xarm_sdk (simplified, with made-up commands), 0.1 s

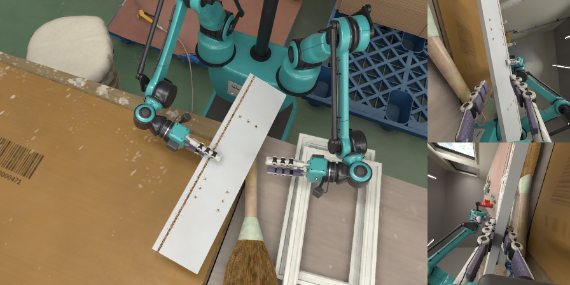R 563 32 168, 7 97 -24, -2 -24 -97, 15. L 520 208 174, 19 -96 -21, 2 -21 98, 52. Camera 1029 192 1320, -40 -14 -90, -38 92 2
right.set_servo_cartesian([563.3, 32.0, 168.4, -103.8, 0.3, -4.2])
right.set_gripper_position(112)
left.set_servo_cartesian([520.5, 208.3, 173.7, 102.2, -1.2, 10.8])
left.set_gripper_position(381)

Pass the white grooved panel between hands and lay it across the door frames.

right.set_servo_cartesian([561.9, 41.6, 174.1, -92.8, 0.0, -4.0])
right.set_gripper_position(2)
left.set_servo_cartesian([526.4, 206.8, 173.4, 92.1, -0.2, 11.9])
